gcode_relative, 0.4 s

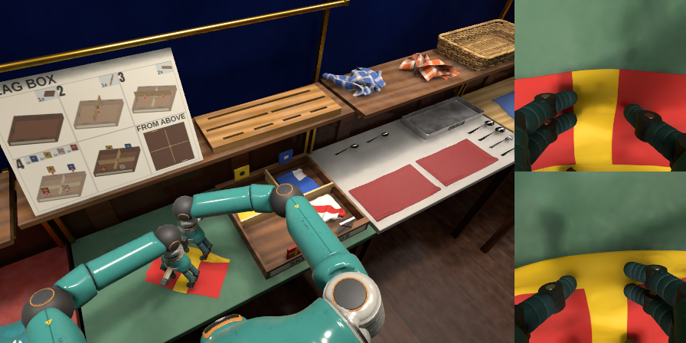R 531 -48 805, -1 0 -100, -73 -68 1, 44, tips 0 -31 146, 12 30 147, -12 30 147. L 462 23 804, 0 -1 -100, 73 68 0, 44, tips 0 31 146, 12 -30 147, -12 -30 146. Base. Camera -77 63 1795, 61 -35 -71, -48 -88 2

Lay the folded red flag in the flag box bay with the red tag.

T1 G91 G1 X-0.1 Y0.1 Z-3.1 A0.0 B0.0 C0.0 S44.3
T2 G91 G1 X0.0 Y0.0 Z-3.4 A0.0 B0.0 C0.0 S43.9
